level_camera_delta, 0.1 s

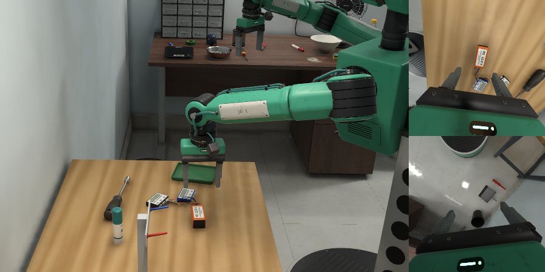R 184 540 1949, 0 100 0, -68 0 -73, 110. L 18 712 1249, 1 100 0, -99 1 -10, 74. Camera 821, 1 42 91, 100 -3 0

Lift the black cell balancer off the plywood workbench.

R500500500500500500500 L498525488499500501500
